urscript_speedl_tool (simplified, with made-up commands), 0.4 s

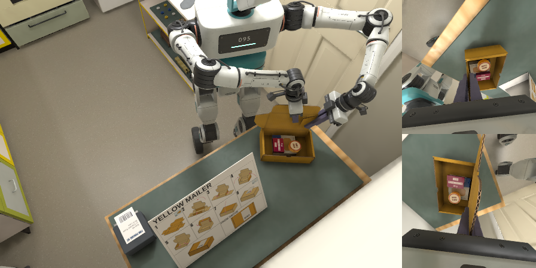R 368 995 621, 27 96 -1, 7 0 100, 3. L 430 1030 615, -49 87 2, -6 -1 -100, 7. Base. Camera 1961, -2 87 49, 100 3 0

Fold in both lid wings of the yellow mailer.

right: speedl(in_tool([0.000, 0.000, 0.000, 0.00, 0.00, 0.00]), a=5)
right: rq_move(252)
left: speedl(in_tool([-0.002, 0.006, 0.000, 0.00, 0.00, 0.00]), a=5)
left: rq_move(255)
set_base([0.000, 0.000, 0.000])
